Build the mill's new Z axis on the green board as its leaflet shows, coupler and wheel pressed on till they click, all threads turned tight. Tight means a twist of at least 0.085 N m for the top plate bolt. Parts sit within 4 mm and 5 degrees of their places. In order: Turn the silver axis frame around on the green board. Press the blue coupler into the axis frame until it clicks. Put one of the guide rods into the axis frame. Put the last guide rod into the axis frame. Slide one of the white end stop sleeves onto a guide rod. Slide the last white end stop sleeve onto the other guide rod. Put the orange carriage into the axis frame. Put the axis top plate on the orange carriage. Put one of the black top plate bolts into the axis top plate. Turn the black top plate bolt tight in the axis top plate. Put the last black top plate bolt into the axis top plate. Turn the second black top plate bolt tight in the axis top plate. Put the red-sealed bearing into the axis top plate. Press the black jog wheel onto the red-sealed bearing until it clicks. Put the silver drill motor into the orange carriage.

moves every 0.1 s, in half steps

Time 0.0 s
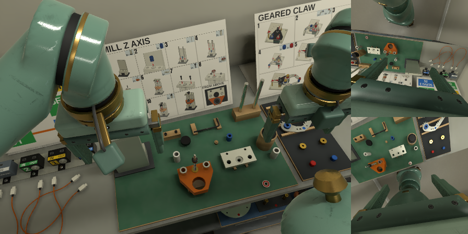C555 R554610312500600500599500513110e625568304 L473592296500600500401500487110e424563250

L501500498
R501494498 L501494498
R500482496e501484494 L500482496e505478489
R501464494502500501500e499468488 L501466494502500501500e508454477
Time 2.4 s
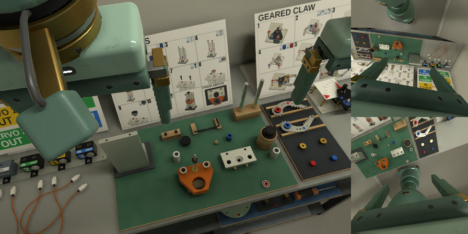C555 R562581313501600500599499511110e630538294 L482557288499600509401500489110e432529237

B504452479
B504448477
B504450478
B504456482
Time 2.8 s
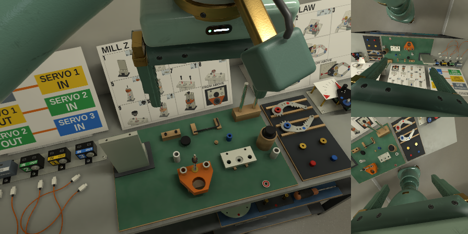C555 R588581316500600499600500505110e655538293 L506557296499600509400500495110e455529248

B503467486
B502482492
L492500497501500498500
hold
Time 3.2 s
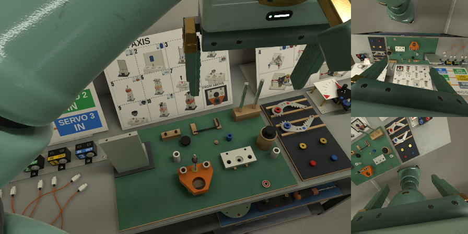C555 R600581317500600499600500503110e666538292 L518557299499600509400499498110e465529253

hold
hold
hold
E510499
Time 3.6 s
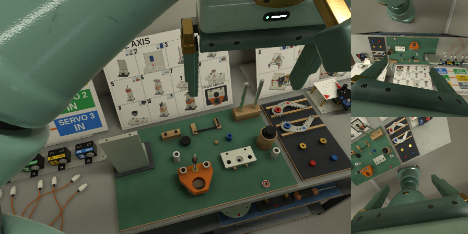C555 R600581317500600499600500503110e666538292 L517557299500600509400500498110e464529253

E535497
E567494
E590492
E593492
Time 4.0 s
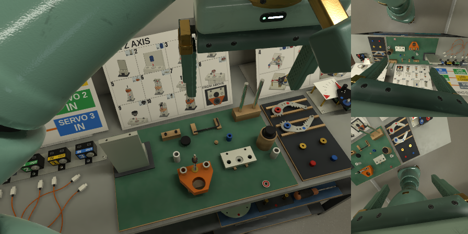C555 R599581316500600499600500503110e666538292 L517557299500600509400500497110e464529253

E573494
hold
hold
hold
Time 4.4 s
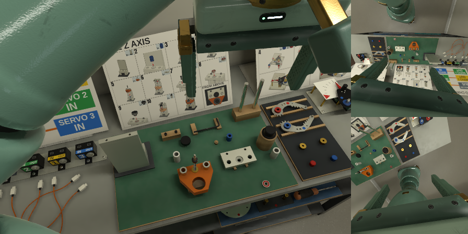C555 R599581316500600499600500503110e666538292 L517557299500600509400500497110e464529253

hold
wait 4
L501500499499500499500
L506502497499500496500
L509504494496500493500
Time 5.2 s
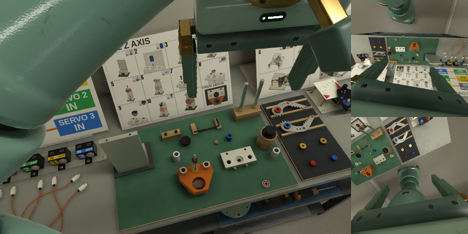C555 R599581316500600499600500503110e666538292 L517557298501600508400501497110e464530253

L513504493496500490500e496504501
L517504492493498487500e496504499
L523506489492498483500e493508501
L527506488489498480500e491512506
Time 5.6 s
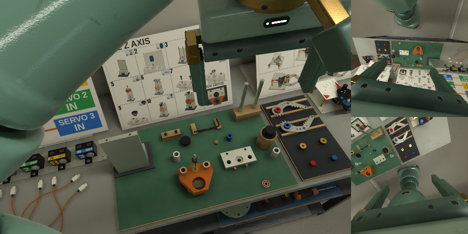C555 R599581316500600499600500503110e666538292 L521558297510599504401510496110e463531253

L530504485486496477500e490512504
L534502481483494471500e490514504
L539498479481494469500e487516504
L543494478479492467500e487518507
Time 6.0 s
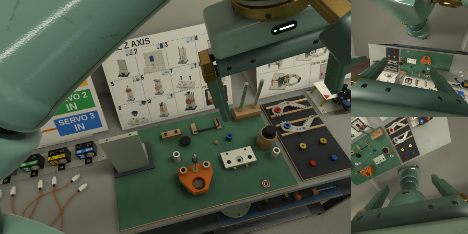C555 R599581316500600499600500503110e666538292 L528559293529596493404528491110e461534254

L547488477477490464500e484520507
L550482474472488460500e484522507
L550472474467486457500e483524505
L548462475461484454500e483526505
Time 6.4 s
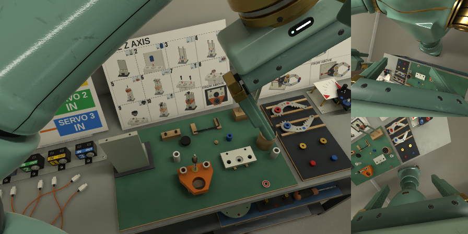C555 R599581316500600499600500503110e666538292 L538555288554582479416549475110e458538256

L546448478457480453500e482528504
L544438482451478453500e482528504
L538426488444478451500e482530504
L528416498439476451500e482532501
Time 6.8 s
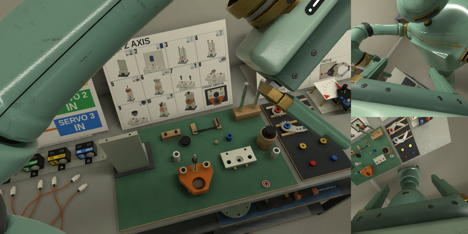C555 R599581316500600499600500503110e666538292 L547543285580549466441559444110e455543257

L517408509431476449500e480534500
L505400523426476449500
L491398537419478451500
L478400552412480449500
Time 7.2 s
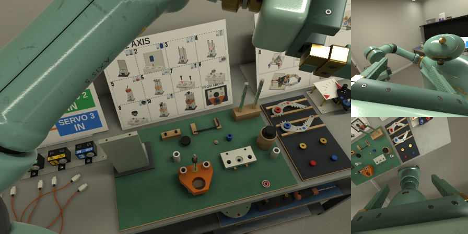C555 R599581316500600499600500503110e666538292 L549523289595501469470535411110e451549257

L462408570405482450500
L446422585400486452500
L435436599396490450500
L425456609392494449500
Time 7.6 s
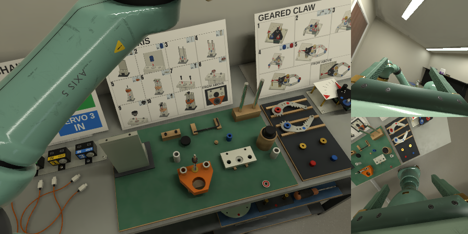C555 R599581316500600499600500503110e666538292 L541508303591460491482482403110e448556256

L418482616389500449500
L413510620386504446500
L415536616386508446500
L419562609386514446500
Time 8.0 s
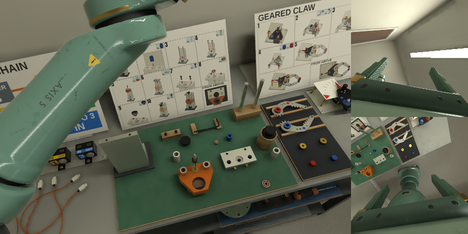C555 R599581316500600499600500503110e666538292 L525506328572439533464426443110e445563253

L426584599386518443500
L436610590385518442500e489534486
L451632584386512454500e492530491
L459644579393506473500e497516500
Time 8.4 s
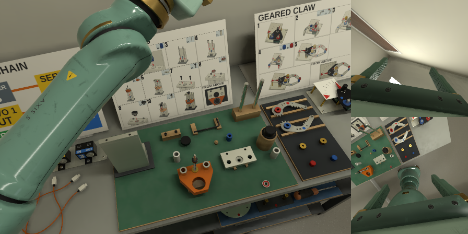C555 R599581316500600499600500503110e666538292 L511526348557458570430430515110e442569250

L459642567404498487500e500502503
L455640552410492490500e503496509
L450638535412486490500e503496509
L447634515417482492500e503498509
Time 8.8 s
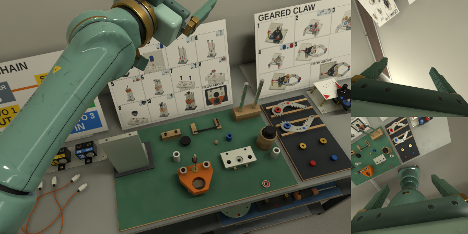C555 R599581316500600499600500503110e666538292 L501559361553513584422468554110e443570252

L445630501418478493500
L442622486421476493500
L442610475425472495500
L443598464431470498500
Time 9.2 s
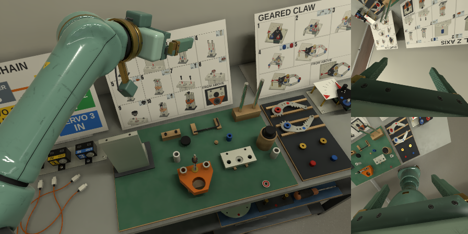C555 R599581317500600499600500503110e666538292 L489585359541556572412503548110e443569253

L443586458435470499500e503502511
L443578452439470500500
L444570451445472503500
L447556448450472506500
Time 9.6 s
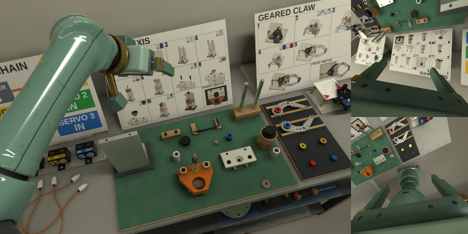C555 R599581317500600499600500503110e666538292 L477602350528582549404518523110e444570254

L450546448455472508500
L451538450459474509500e503498509
L453530454462478509500e503504511
L457526455466478511500
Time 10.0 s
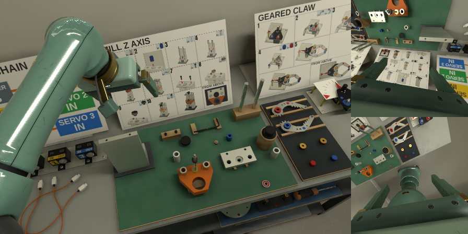C555 R599581316500600499600500503110e666538292 L466610340515595527401516499110e444570256

L461520460472480511500
L465514464474484511500
L469510468479486510500
L472506474483488508500e501502507
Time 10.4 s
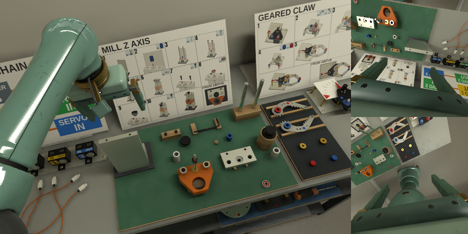C555 R599581316500600499600500503110e666538292 L458614332506599510402507484110e444569256

L478504480486490508500e501504504
L482504481487492507500e501502504
L487502487491494506500
L492500491496496504500
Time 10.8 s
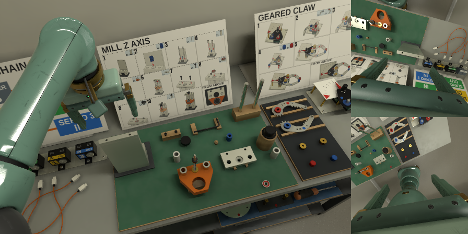C555 R599581317500600499600500503110e666538292 L454615329501600501403501477110e444570257

L496500496
hold
hold
hold
R510500502 L503508497
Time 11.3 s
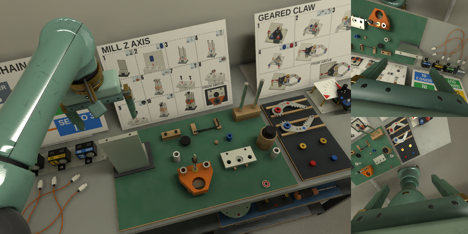C555 R599581317500600499600500503110e666538292 L454615328500600501403500476110e444570257

R523500503 L503520497
R542500509 L504538496499500499500
R559498512 L506548494
R569498514 L504544496
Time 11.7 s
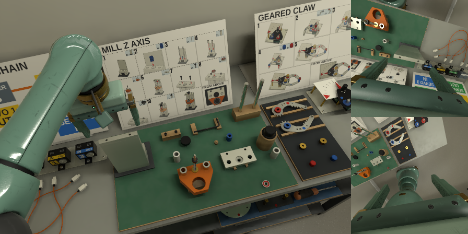C555 R609581319500600499600500503110e672539289 L455623328500600500403500476110e444572257

R569500514 L501528499
R568500515 L501514499500500500500
R565500515
R549498511
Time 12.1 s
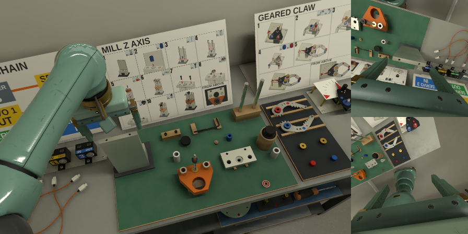C555 R622581322500600499600500503110e681541284 L455626328500600500403500476110e444573256

R534500506
hold
hold
R500498500
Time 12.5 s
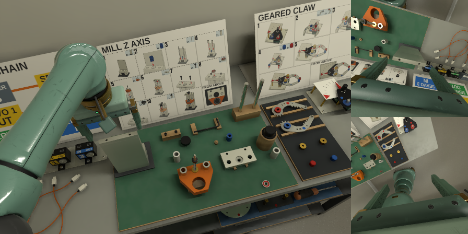C555 R625581322500600499600500503110e684542282 L455626328500600500403500476110e444573256

hold
hold
R500500497
hold
L501498499
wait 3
L499508499
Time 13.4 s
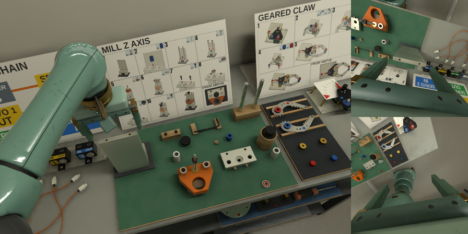C555 R625581322500600499600500503110e684542282 L455626328500600500403500476110e444573256

L497518500
L497534500500500503500
L499548501
L500556500
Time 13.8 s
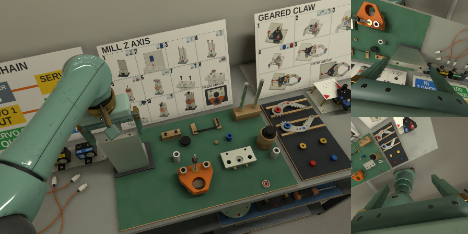C555 R625581322500600499600500503110e684542282 L455634328499600500403499476110e443575257

L501556499
L500544497
L500532497
L500520500
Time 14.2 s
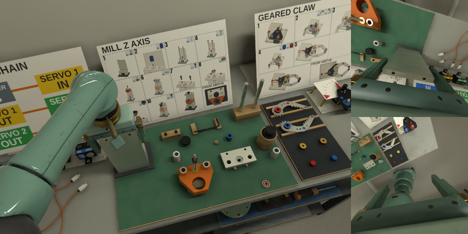C555 R625581322500600499600500503110e684542282 L454643327499600500403499477110e443578257

L500514500
L500508500
hold
L501500499
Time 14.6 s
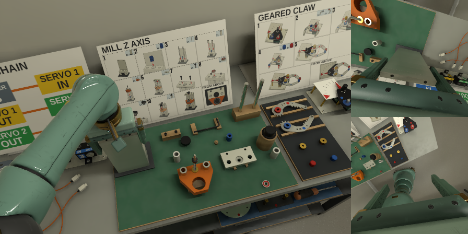C555 R625581322500600499600500503110e684542282 L454645328499600500403499477110e443578257

L501498499500500500460
L501498499500500500460
L500498500500500500460
L499498499500500500490
L499498499500500500490
L500498500500500500490
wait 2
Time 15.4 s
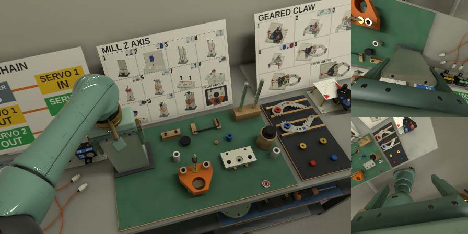C555 R625581322500600499600500503110e684542282 L455645328499600500403499477100e443578257

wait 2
L499488499
L499476499
L500462500
L501448501501502501500
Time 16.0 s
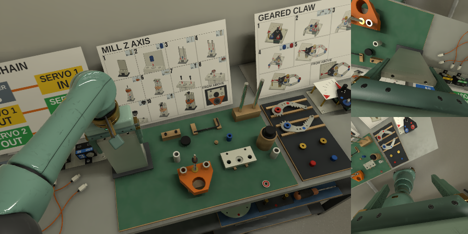C555 R625581323501600499600499503110e684542282 L454642327500600497403499476100e443578257

L504442501504516501500
L503432503506530500500
L500440503506538500500
L499450504506544500500
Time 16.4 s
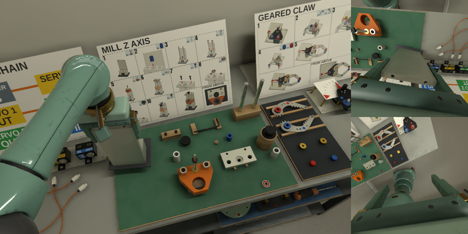C555 R625581323501600499600499503110e684542282 L454633328500600498400500498100e444576257

L499462504504546501500
L497462506503546500500
L496464507504546501500e500492503
L493466507504546499500e501492501
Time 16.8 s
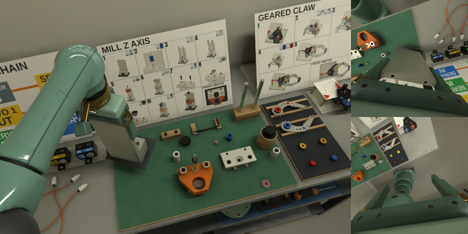C555 R625581323501600499600499503110e684542282 L453629329500600498404500529100e444575258

L486472508503546500500e501494504
L484478510503546500500e504496507
L486488511504546501500e503500506
L487496510503546500500e504500507
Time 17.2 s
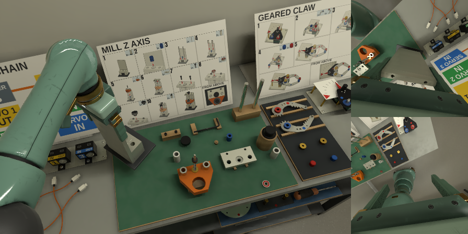C555 R625581323501600499600499503110e684542282 L449627332500600499420500559100e444575260

L489502505501546499500e503502506
L491504506501546499500
L494506503503544500500
L499508501500546500500
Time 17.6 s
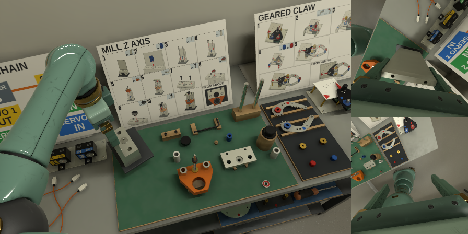C555 R625581323501600499600499503110e684542282 L447632333499600500448500585100e445576261

L499510499500546500500
L501510499500544497500
L499510499501534499500
L501508499501524499500
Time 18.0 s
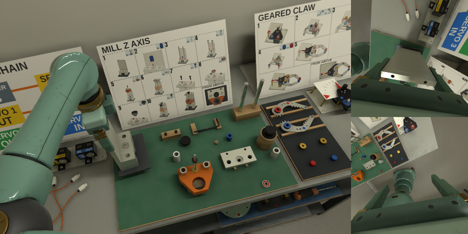C555 R625581323501600499600499503110e684542282 L446637334499600499474500597100e445579262

L503502497500512500500
L504490496500504497500
hold
hold
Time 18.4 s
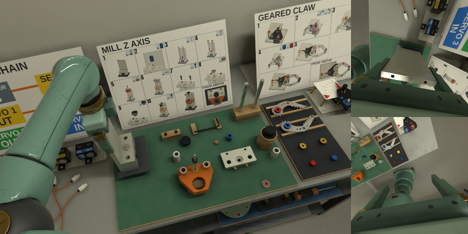C555 R625581323501600499600499503110e684542282 L446638334500600499478501598100e445579262

hold
hold
L504484496
hold
L504484496
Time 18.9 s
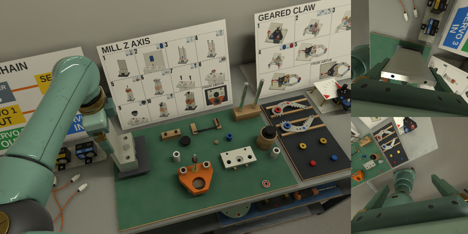C555 R625581323501600499600499503110e684542282 L446638334500600499478501598100e445579261

hold
hold
L503492497
L503502497
L503512497500500497500
